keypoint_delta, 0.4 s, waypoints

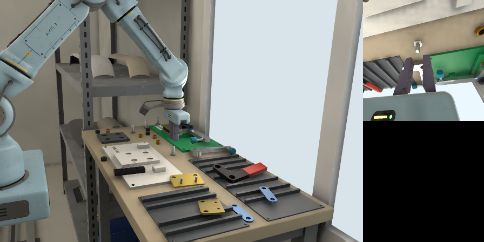R -20 296 1013, 1 100 1, -42 0 91, 19. Base. Camera 352, 1 24 97, 100 -3 0

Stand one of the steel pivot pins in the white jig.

R498535493501499500501499500 B500500500
